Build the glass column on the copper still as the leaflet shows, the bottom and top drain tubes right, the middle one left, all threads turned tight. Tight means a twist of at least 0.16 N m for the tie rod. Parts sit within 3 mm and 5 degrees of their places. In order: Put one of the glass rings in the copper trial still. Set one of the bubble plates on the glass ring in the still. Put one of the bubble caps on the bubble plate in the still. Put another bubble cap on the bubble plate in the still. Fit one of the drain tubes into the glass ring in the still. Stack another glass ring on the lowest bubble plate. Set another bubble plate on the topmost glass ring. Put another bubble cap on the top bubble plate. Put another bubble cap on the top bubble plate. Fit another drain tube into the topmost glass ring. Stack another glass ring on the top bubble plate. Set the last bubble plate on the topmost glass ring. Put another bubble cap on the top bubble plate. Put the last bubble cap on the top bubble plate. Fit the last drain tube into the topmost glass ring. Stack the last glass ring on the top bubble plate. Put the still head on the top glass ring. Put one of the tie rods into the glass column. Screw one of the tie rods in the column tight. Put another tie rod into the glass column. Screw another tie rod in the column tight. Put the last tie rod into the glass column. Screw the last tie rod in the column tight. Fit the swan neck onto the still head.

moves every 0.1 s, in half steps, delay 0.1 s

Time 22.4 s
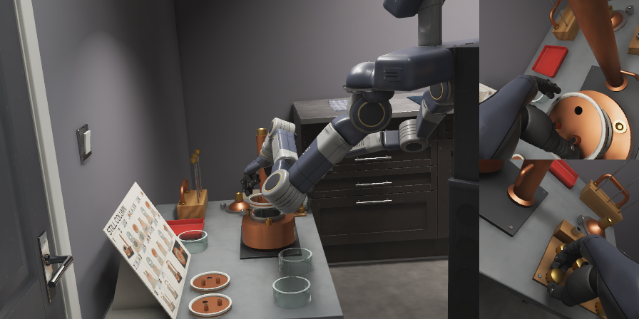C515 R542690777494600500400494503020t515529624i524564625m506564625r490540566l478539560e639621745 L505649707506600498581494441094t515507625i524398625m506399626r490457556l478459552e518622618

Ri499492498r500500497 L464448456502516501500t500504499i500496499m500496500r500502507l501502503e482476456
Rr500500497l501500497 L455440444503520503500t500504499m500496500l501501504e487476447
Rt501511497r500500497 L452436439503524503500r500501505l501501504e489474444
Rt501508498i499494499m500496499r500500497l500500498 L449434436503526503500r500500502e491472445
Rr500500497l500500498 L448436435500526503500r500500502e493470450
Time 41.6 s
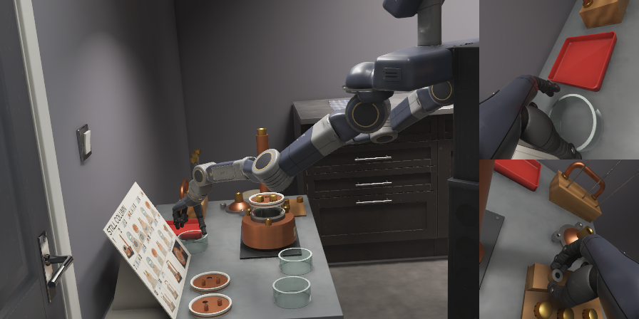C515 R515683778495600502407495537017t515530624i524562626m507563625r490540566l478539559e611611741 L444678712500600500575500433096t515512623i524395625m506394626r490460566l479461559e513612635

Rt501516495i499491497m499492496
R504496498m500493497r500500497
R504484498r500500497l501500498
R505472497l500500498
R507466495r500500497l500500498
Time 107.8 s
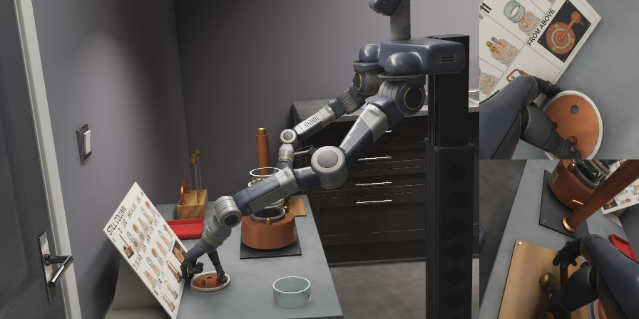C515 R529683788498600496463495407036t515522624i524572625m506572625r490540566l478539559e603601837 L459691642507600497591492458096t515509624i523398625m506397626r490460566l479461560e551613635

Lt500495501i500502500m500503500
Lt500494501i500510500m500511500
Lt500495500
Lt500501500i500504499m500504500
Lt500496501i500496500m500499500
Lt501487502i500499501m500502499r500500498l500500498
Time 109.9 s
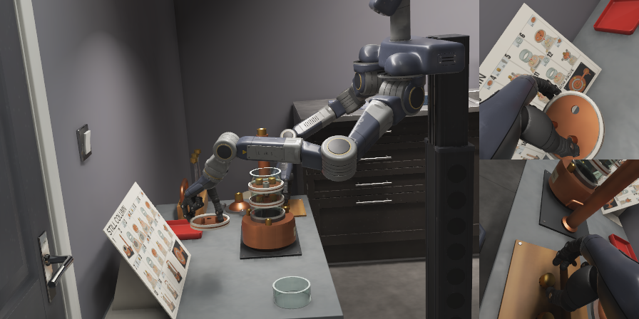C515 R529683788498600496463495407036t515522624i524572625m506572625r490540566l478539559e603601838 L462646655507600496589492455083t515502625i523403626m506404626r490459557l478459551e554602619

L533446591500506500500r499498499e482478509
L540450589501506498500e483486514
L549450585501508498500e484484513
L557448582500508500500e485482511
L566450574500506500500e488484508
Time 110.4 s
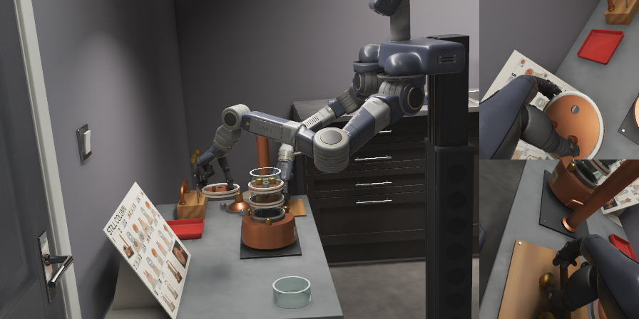C515 R529683788498600495463495407036t515522624i524572625m506572625r490540566l478539559e603601838 L472631679507600496586492450083t515502625i524403626m506404626r490457556l478458551e550597621

L571450568501506498500e488484508
L576452562501506498500e488484508
L580454557500506500500e489482507
L583466554498506499500
L580482551500506497500
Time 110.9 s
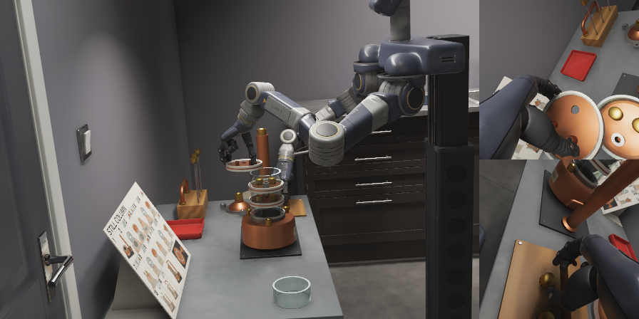C515 R529683788498600495463495407036t515522624i524572625m506572625r490540566l478539559e603601838 L491618698506600496583493445083t515502625i524403626m506404626r489457556l478458551e548593622

L560508540501506498500
L539528525
L521534510
L507528501
L501516498
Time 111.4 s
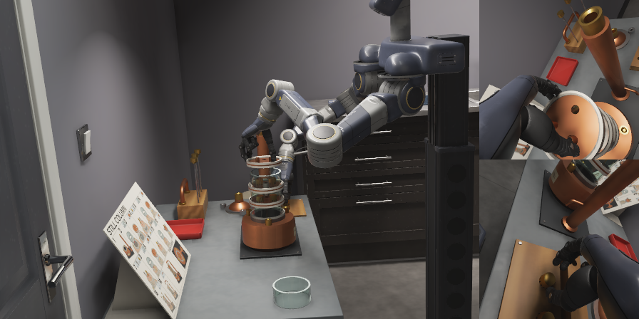C515 R529683788498600495463495407036t515522624i524572625m506572625r490540566l478539559e603601838 L505622708506600496581492442083t515502625i524403626m506404626r489457556l478458551e547596625

hold
Lt499484501
hold
L503496497
hold
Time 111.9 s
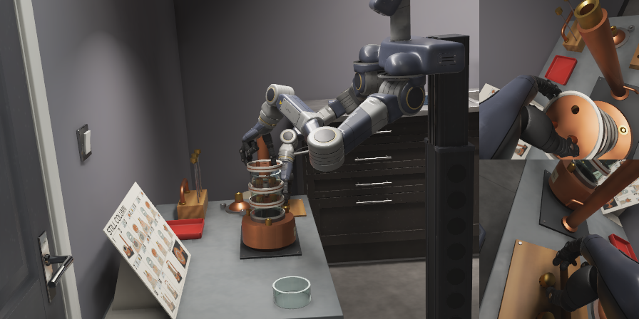C515 R529683788498600495463495407036t515522624i524572625m506572625r490540566l478539559e603601838 L505624708506600496581492442083t514502625i524404626m506404626r489457556l478458551e548598625

hold
L503498497
hold
L503496497
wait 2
L503500497501500498500
L503504497504500498500e505502494
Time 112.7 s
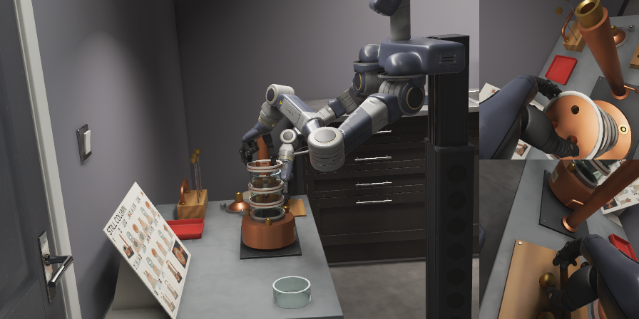C515 R529683788498600495463495407036t515522624i524572625m506572625r490540566l478539559e603601838 L505624708506600496581492442083t514502625i524404626m506404626r489457556l478458551e548598625

L501508496506500500500
L501512498506500500500
L501514498
L501512498
hold
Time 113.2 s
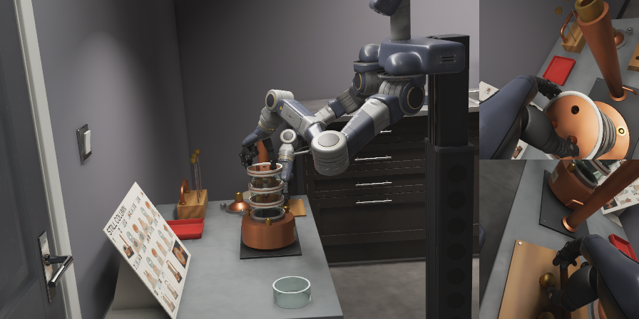C515 R529683788498600495463495407036t515522624i524572625m506572625r490540566l478539559e603601838 L505627707507600500581494442083t514502625i524404626m506404626r489457556l478458551e550600623

hold
L504498498
Lt501485501i499507501
hold
hold
L503498500
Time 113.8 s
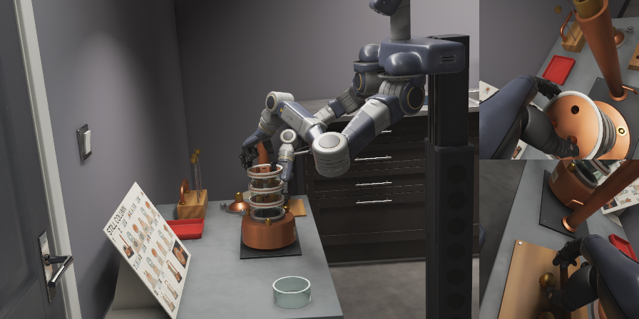C515 R529683788498600495463495407036t515522624i524572625m506572625r490540566l478539559e603601837 L505628707507600500581494442083t515502625i523404626m506404626r489457556l478458551e551601623

hold
hold
R501512498 L503502500t500488501i500505501m500508500
R500524500499498502500 Lt500496500i500502500m500503500
R502528501 Lt500501500i500499500m500499500
R501526498t500503500i500496500m500496500 L501498498t500502500i500498500m500498500
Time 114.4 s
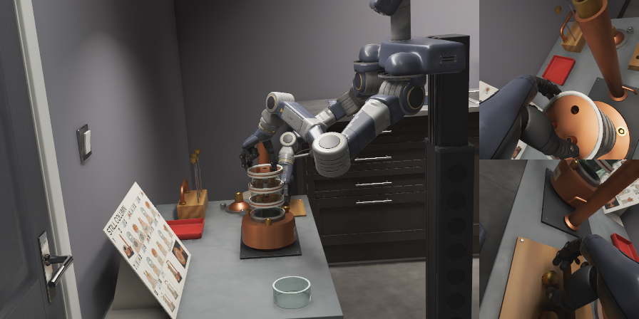C515 R528687788498600495463494407036t515522624i524572625m506572625r490540566l478539559e603604836 L505629708507600500581494442084t515503624i523403626m506404626r489457556l478458551e551601623

R501514498t500511500i500488500m500488500 L501486498t500503500i500498500m500497500
Rt500503500i500496500m500497500 L503470497i500497500m500497500
Rt501506499i500498499m500497499r500500499 L505446491i500499500m500496500r500501501l500500501
Rt501512497i499495498m500495497r500500497l501501498 L505432481t500502500i500499500m500496500r500502504l500501504e489460491
Rt502518495i499491498m500490497l501501497 L507446461500500503500i500499500r500501503l500501503
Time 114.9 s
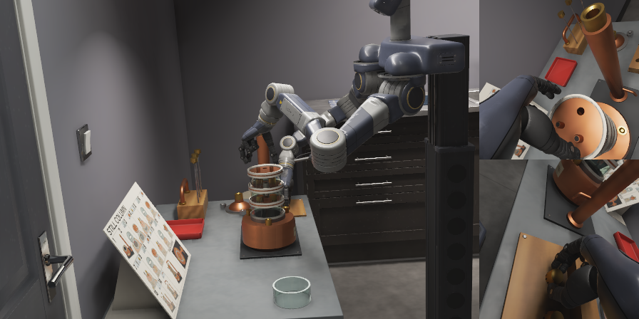C515 R528689788498600495464494407023t515528624i524566625m506566625r490540566l478539559e602606835 L506622707507600500581494442092t514506624i524399626m506400626r490457556l478458551e549598623

Rm500492498r500500497 L509470440t501504499i500496499m500496500r500502506l501502505
Ri499492498r500500497l501501498 L511502418500498500500t501504499i500495499m500496500r500501504l501500503
Rl501501498 L514530405500498500500r500500504l500500503e570532441
R501500498r500500497l500500498 L514548402500498503500r500500502l500500502
Rl500500498 L514556405r500500502
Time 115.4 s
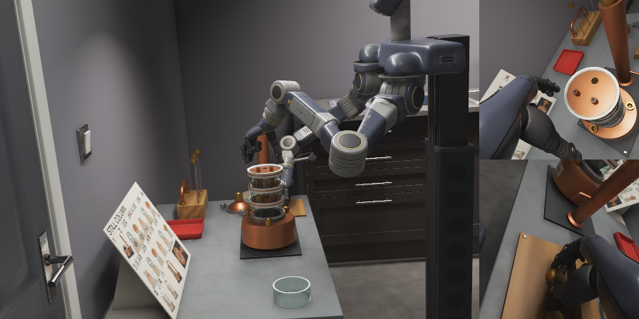C515 R528689788498600495464494407017t515532623i524564625m506563625r490540561l479540555e603606835 L508619686506600500582495443096t515511623i524395624m506394626r490459563l478460557e560599611

Rr500501497l500500498 L515560411499498502500r500500502l501500501
R501498498 L514562412r500500502l501500501e592542475
R501492498r500501498l500501498 L512562411499498502500e594540482
R503484497 L513560409500498503500e589538494
R509476486500504500500 L513560409l500501501e582532499
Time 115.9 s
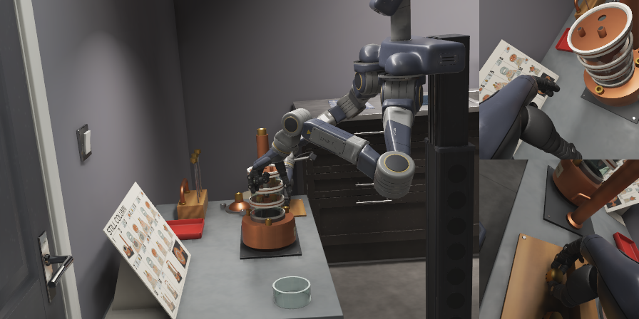C515 R528688788498600495464494407017t515532623i524564625m506563625r490541557l478541552e602606835 L511636661503600500583497445096t515512623i524394624m506394626r490459566l479460559e586612603

R516470472500506500500r500501499l500501499 L514562412e573526504
R526456451500508500500 L514562412499498502500e565524510
R533444436500510500500 L513560409e558522512
R538438427500510500500 L513560409500498503500e548516511
R537436424500512500500 L512562411
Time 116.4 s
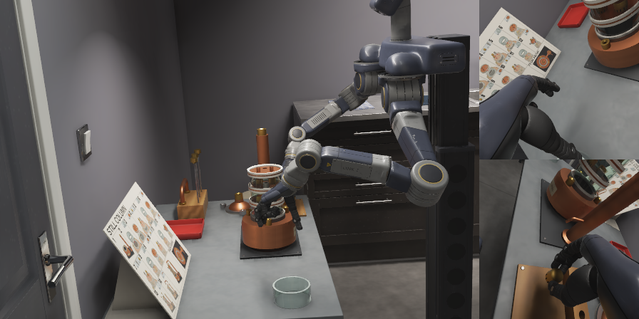C515 R534677776497600495457495410017t515532623i524564625m506563625r490542556l478542551e605598839 L515654636502600500584498446096t515512623i524394624m506394626r490459566l478461560e606620605

R536436423500512500500e463428513 L514564412499498502500
R534436422500512500500e457436508 L513566417499498502500
R531434419498512499500e470482498 L511566425499498502500
R524432418498514499500 L509560437
R512430421498514499500 L507546461
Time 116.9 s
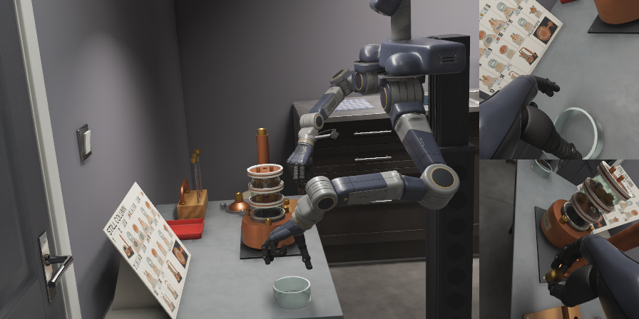C515 R543661756497600496449495414017t515532623i524564625m506563625r490542556l478542551e597584842 L517671615501600500585500447096t515512623i524394624m506394626r490459566l478461560e614624608

R501428425500514500500 L503530484
R489430426500516500500 L503514497
R479430425500516500500 L503504500
R471430429500514500500e384502442
R463432432500512500500e387482436
